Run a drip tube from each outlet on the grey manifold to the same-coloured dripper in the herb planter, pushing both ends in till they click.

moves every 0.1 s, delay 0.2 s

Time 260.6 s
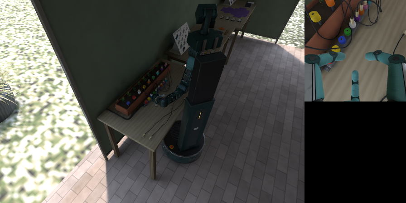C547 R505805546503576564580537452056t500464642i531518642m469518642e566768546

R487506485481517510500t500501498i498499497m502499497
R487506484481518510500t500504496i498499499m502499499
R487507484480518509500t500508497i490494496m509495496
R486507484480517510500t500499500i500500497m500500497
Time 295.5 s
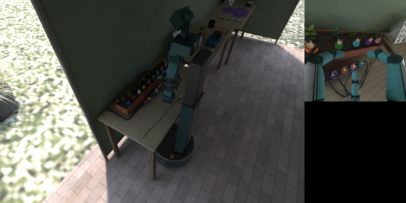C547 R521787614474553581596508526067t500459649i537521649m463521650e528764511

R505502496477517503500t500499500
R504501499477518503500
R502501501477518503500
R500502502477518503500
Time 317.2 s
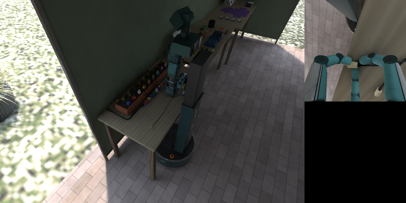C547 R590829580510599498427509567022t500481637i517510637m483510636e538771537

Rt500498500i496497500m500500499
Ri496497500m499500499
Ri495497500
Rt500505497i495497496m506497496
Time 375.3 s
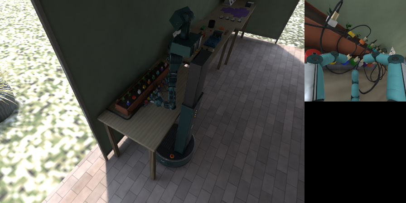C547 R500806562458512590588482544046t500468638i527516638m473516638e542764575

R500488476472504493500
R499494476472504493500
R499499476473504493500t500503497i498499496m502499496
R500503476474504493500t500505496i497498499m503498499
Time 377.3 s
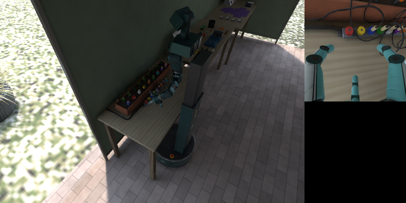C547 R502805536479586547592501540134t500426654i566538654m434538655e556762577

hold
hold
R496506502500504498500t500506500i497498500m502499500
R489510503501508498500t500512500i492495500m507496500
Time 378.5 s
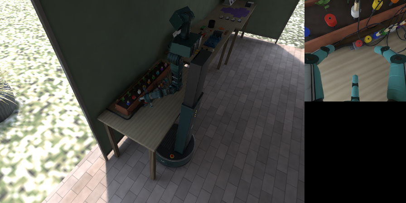C547 R481794533481586547598518507111t500434653i553531652m445532653e551770553

R471458496491516513500t500508500i490494500m510494500
R471459497490516513500t500508500i490494500m510494500
R469460498489516512500t500508500i490494500m510494500
R467462500488515511500t500508500i490494500m511494500
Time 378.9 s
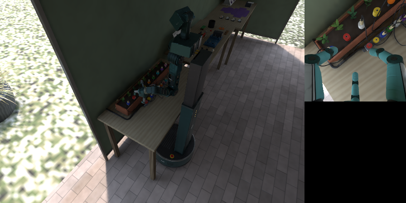C547 R468776530474587542591536481088t500443653i541524652m455526653e539771540

R463466503489513509500t500511500i489494500m511494500
R458472505491511506500t500512500i489494500m511493500
R454481510494507503500t500512500i495497500m511494500
R453490514496504501500t500513500i495497500m505497500
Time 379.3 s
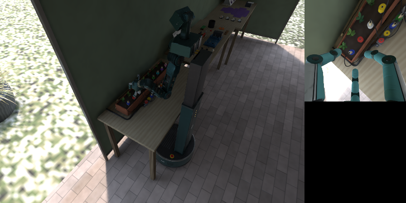C547 R454761530468589533578544456062t500453653i530517653m468519653e521767528

R453499518497501498500t500513500m504497500
R455507521498500496500t500505498i493496497m507496497
R459517524498498495500t500515494i480488490m521488490
R462525525497497494500t500502500i499499500m502499500
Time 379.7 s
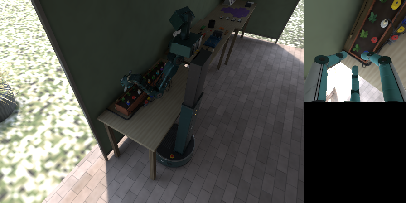C547 R435755536470591529574541447039t500469653i523513653m476514653e504761526

R468531526496496493500t500510497i491495496m509495496
R473536526495496493500t500496503i511506505m489506505
R479541524494497493500
R484545523493498493500
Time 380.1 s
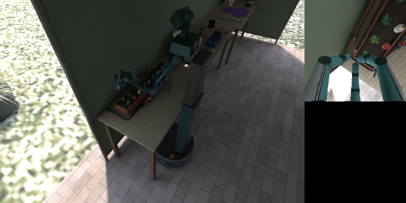C547 R419764546478595524579532447019t500478651i513508649m487508650e495757533

R490547520492498494500
R494549518492498495500
R499547514493499496500
R502542510494500497500
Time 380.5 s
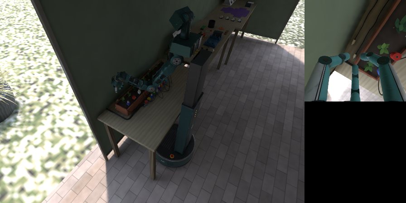C547 R412782556488598514583518447032t500475652i521512652m479512653e493757540

R503534505496500499500
R503526502497500500500
R502514501499500500500
hold
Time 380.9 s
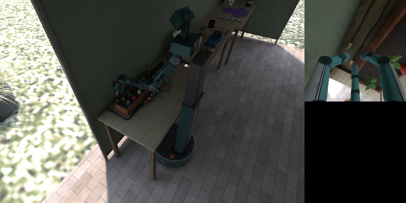C547 R412799560493600506584509447033t500475653i521512652m479512653e496758544

hold
hold
R495508502502499503500
R489516505504499506500
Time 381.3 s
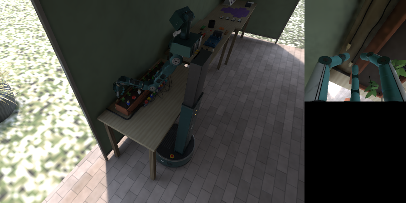C547 R412803561493600505584509447033t500475653i521512652m479512653e496759545

R487521507505500508500
R487521507505500508500
R492524504503500506500
R497526501
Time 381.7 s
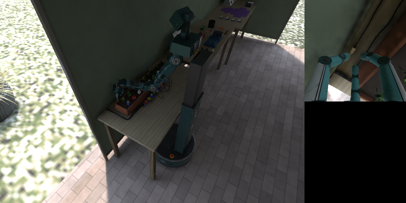C547 R408809563484598510583518448033t500475653i521512652m479512653e497759544

R500525500
R500521500
R500516500
R500512500
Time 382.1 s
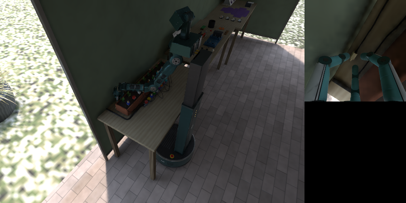C547 R407820564481597512582522448033t500475653i521512652m479512653e498759544

R500508500
R501506500500500499500
R501503500499500498500
R501501500497500496500
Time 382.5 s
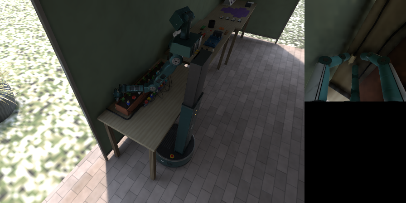C547 R406824564481597512582522448033t500475653i521512652m479512653e497759544

R502502500496500493500
R502502499496500492500
R502502499495500492500m499501500
R502502499495500492500t500501500i499500500m501500500
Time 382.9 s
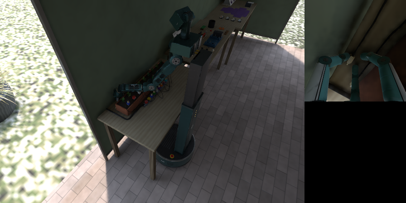C547 R407825563488599508584514447033t500475652i521512652m479512652e494757545

R502502499496500493500t500505498i495497498m505497498
R502502499496500494500t500506498i493496497m508496497
hold
Rt500498502i503502502m497502502
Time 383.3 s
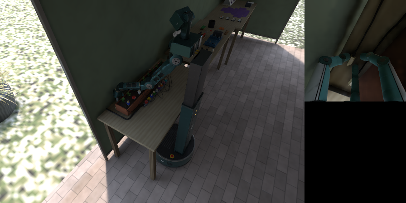C547 R408826563498600501585503447028t500477652i519511651m481511652e489753547

Rm494503503
Rt500496501i502501502m498501502
Ri497498501m503498501
R499501500500500499500t500499500
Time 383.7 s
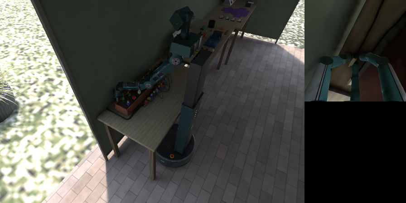C547 R409825563499600500585500447027t500478652i519511652m481511652e488752547

Ri496498500m505497500
Ri495497499m505497499
Ri495497500m505497500
Rm505497500
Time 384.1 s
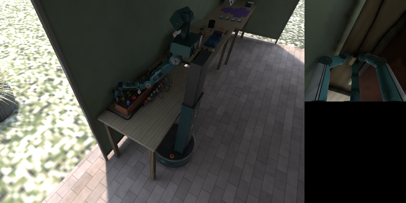C547 R409825562500600500585500447023t500476652i515509653m485509653e487752547

Rt500499500i496498500m504498500
Ri495497500m505497500
Ri495497500m505497500
Ri495497500m505497500
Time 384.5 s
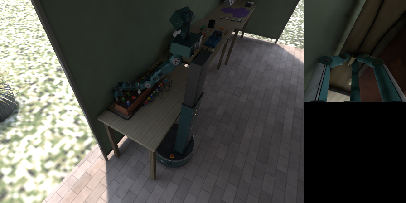C547 R409825562500600500585500447016t500475653i511506653m489506653e487752547

Rt500501500i498499499m501499499
Rt500515494i483490488m517490488
Rt500511496i488493492m512493492
Rt500506498i493496496m506496496
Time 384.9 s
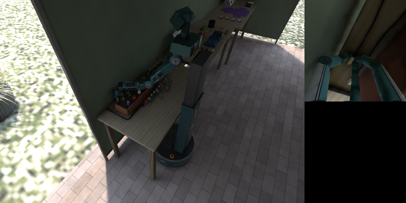C547 R409825563500600500585500447012t500475653i508504653m493504653e487752547

hold
hold
R500501500
hold
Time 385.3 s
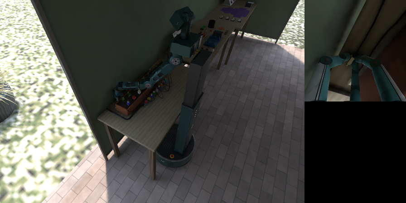C547 R409825563500600500585500447009t500476652i507504652m494503652e487752547

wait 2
R501499499
R501495499
R502490498
R503484498
R504477498
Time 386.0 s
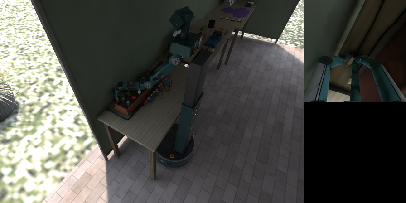C547 R409824562500600500585500447009t500476652i507504652m494503652e488753547

R503474498
R502483499
R500494500
hold
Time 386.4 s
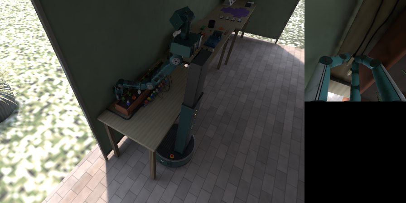C547 R410815561500600500585500447009t500477652i507504652m494503652e491755546

hold
hold
R500499500
R500495500e501496500
R500487500e501487500
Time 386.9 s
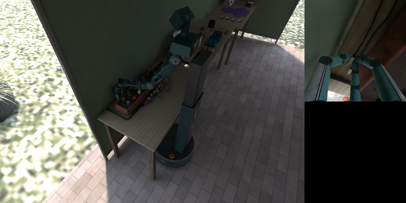C547 R410815562500600500585500447009t500477652i507504652m494503652e491755546

R500479500e501480500
R500474500e500478500
R500474500e500479500
R500477500e500480500
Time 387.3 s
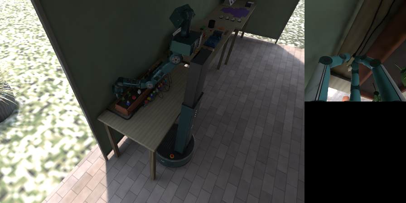C547 R410809562500600500585500447009t500477652i507504652m494503652e491750546

R500480500e501480500
R500484500e501480500
R500489500e500482500
hold
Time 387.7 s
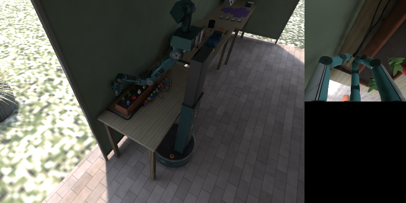C547 R410799562500600500585500447009t500477652i507504652m494503652e491742546

hold
hold
R500500500
hold
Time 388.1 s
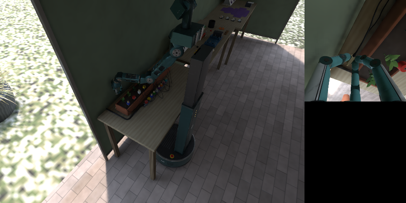C547 R410797562500600500585500447009t500477652i507504652m494503652e491737546

R499490498500501502500
R498472496500503505500
R496456491499505508500
R495447486498505510500
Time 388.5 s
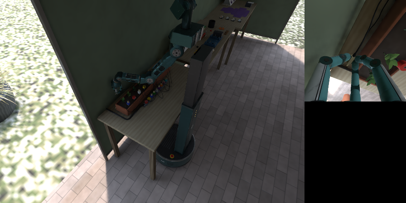C547 R410794561498600500584501446009t500477652i507504652m494503652e491737546

R494443482496505510500
R491442480494504510500
R489443479492503509500
R488445477490502509500
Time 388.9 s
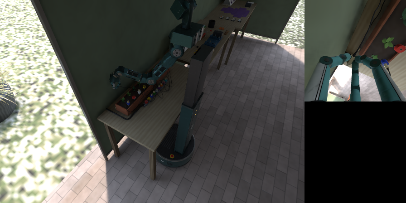C547 R407772555484599496579511440009t500477652i507504652m494503652e493739544

R487446476489501508500
R486446476488501508500
R486446475488500508500
R486447473487499508500
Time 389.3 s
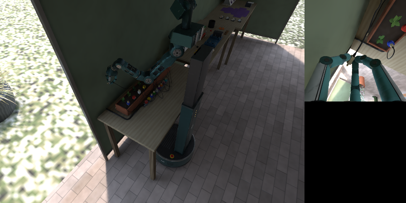C547 R402748545471594484576512436008t500477652i507504652m494503652e487735543

R485448473486498508500
R484448473486498508500
R485449473486498508500
R485449472486498509500
